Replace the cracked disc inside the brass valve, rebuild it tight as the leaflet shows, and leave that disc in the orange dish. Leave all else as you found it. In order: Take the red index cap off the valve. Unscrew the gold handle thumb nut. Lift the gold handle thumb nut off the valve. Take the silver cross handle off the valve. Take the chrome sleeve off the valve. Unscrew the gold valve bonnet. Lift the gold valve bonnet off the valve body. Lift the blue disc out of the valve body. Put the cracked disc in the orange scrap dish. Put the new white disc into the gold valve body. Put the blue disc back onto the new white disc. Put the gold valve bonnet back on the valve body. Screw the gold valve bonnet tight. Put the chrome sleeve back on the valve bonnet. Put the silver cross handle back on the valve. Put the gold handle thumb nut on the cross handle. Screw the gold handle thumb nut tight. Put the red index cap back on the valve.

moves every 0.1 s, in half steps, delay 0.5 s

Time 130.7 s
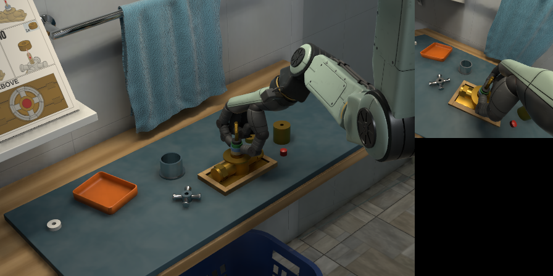C532 R507681537476595482435498576010t523535628i524576630m508552586r487549576e561612444

R496452498m500501497r500501497
R489462493
R471480477
R451502460t500502499m500501499r500501498
R439528449t500503499i501494497
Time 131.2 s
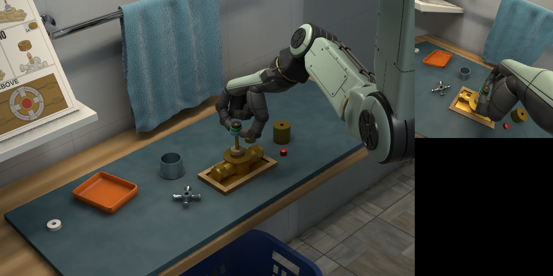C532 R507671537476596483436498576010t522535629i524576631m508553580r487549572e562612443

R432548444
R437566450
R451578460
R469572474
R484558487
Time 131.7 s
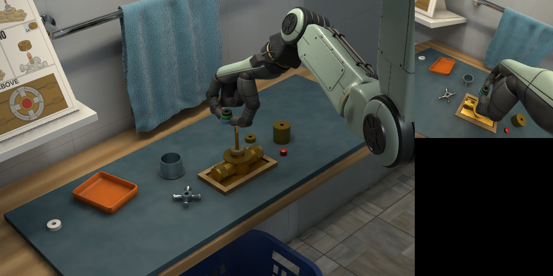C532 R501662532476596482435498576010t522535628i524576631m508554576r486551568e563612440

R493538495
R499522498
R500510500i501495498
Rt500501499i500497499r500500501
Rm500499502r500499503
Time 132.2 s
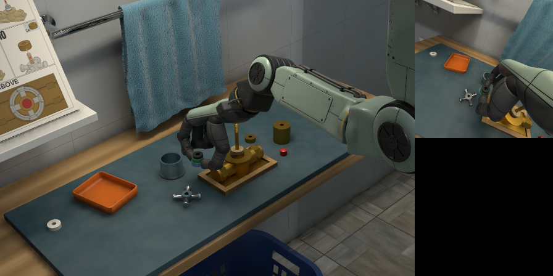C532 R486679520477596482435499576011t522535629i524575630m508555576r486551567e567611438

Rm500499504r500499504
Rm500499504
Rm500499503r500499502
hold
R492502493
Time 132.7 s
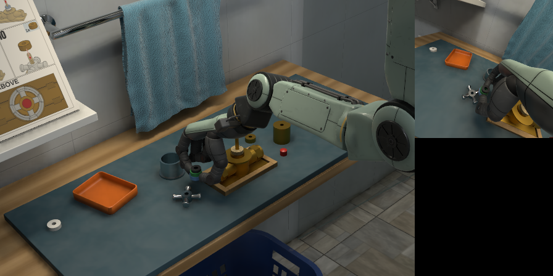C532 R485685519476595482435498576011t522535629i524575630m508555576r486551567e566612439

R483506485
R477514480
R475520479
R483522485
R493522495
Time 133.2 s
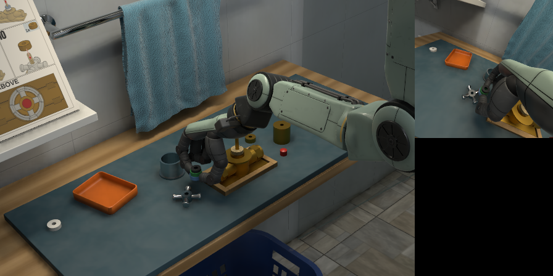C532 R485685519476596482435498576010t522535629i524576631m508553581r487550572e566612439

R499518498m500500501r500500501
R500510500
R500506500t500501500i500499500m500501500r500501500
Rt500499500i500501500m500500499r500500499
hold
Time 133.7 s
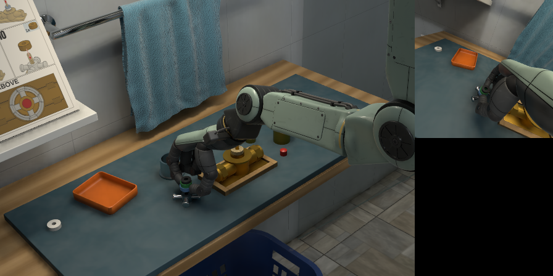C532 R480689515476596482435498576010t522535629i524576631m508553581r487550572e567612440

Rt500499500
Rt500499500i500501500
Rt500497500i500502500
Rt500493501i499507499m500500502r500500502
Rt500496500m500500505r500499505
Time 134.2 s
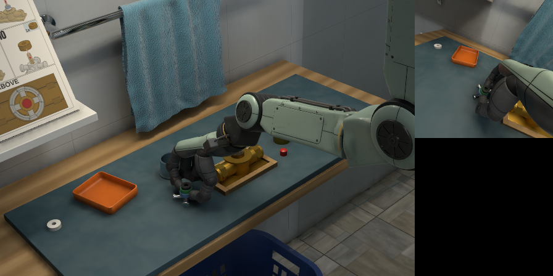C532 R480692515476596482435498576011t522534629i523576631m508553581r487550572e566612440

Rt500501499i500501500m500500506r500499506
R500488500t500501499i500501500m500500505r500499505
R500470500m500500504
R502446503503500498500r500500502
R508424507505500493500
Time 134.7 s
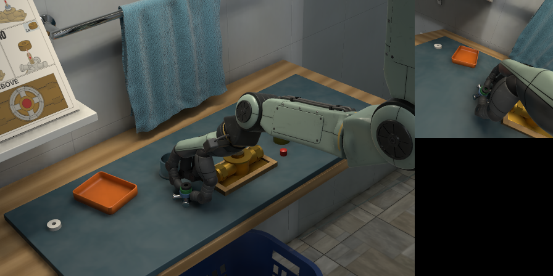C532 R480692514476596482435498576017t522530629i523580631m508553581r487550572e566612440

R521414517508500491500
R540416532508500488500
R556428545507500489500
R565442556507500489500
R571458561508500488500
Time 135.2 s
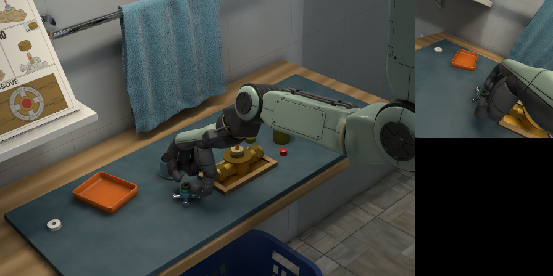C532 R480686515477596483435498576020t522529629i523584630m508552589r487548579e568612439

R573470562508500488500
R562488553507500489500
R547506540507500492500
R529526523505500493500
R510546510505500493500
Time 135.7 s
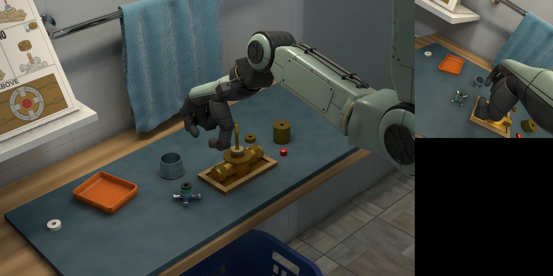C532 R492665524485598491436497576020t522529629i523584630m508552589r487548580e568611436

R501560502507500492500
R499566498507500492500
R499560498505500493500t500504500i500497500
R500550500t500505500i500495500
R502536499
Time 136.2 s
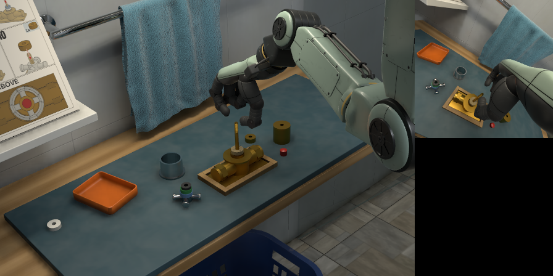C532 R507664537492600497435497576020t522529629i523584630m508552589r487548580e564612438

R502522499i500495500
R500510500t500501500i500495500
Rt500501500i501495500
R500500500502500499500t500498500i500499500
Rt500501499i500499499m500500499r500500499
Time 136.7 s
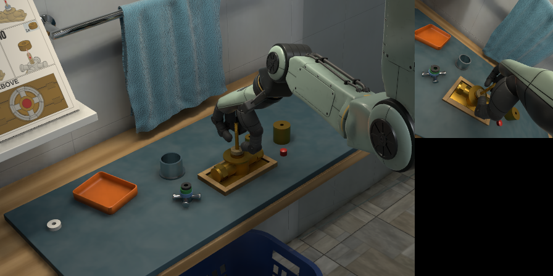C532 R507680537498600501435498576016t522532629i523581630m508552589r487548580e565612438

Rt501503498i501497498m500500496r500500496
R499490498
R499472498t500503499i500495499m500500496r500500496
R500456500i500495499m500500496r500500497
R500450500t500503500m500500496r500500497
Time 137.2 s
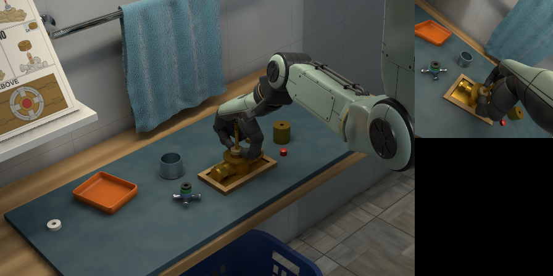C532 R507683537499600502435498576012t522533629i524576631m508552589r487548580e565612439

R500448500i501495498m500500496r500501497
R500446500t500503499m500500496r500501497
R500446500
R497448500m500501497r500501497
R483458498
